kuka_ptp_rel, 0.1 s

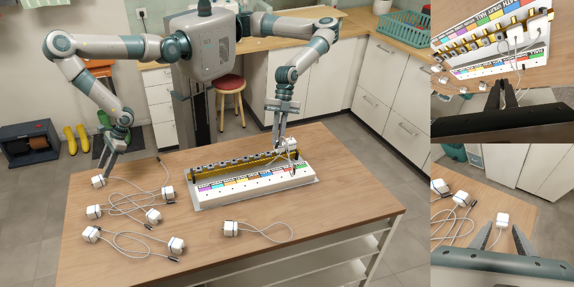R joints 20 112 -79 137 33 -67 -24, 173 -687 66, -7 -57 -82, -99 11 0, 57. L joints 96 14 -103 99 -105 50 -122, 639 -133 187, 29 -45 -84, 60 78 -20, 12. Torso joints 770. Base. Camera 1255 -900 949, -63 47 -62, 63 77 -5

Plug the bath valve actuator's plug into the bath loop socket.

R: PTP_REL {A1 0.01, A2 0.01, A3 0.01, A4 0.06, A5 0.00, A6 -0.06, A7 0.02}
L: PTP_REL {A1 -1.35, A2 -1.69, A3 -1.34, A4 -1.61, A5 -3.22, A6 -0.94, A7 -1.24}
L: GRIP(0.4)
